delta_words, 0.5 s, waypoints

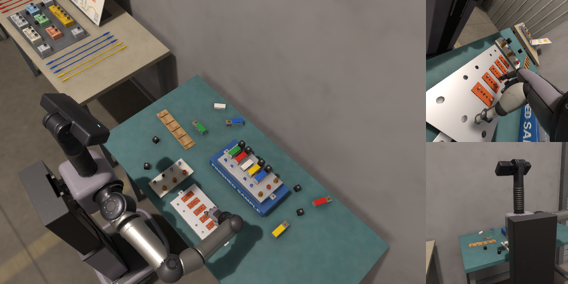R 50 1411 445, 0 100 0, -66 -1 75, 61, tips 12 -11 103, 13 90 104, 6 36 62, -8 34 55. Base. Camera 2323, 3 86 51, 100 -4 0

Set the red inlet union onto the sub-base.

R left 21 up 5 away 36 ccw 5 close 24t500517501i500482502m500500500r500500500 B500500500
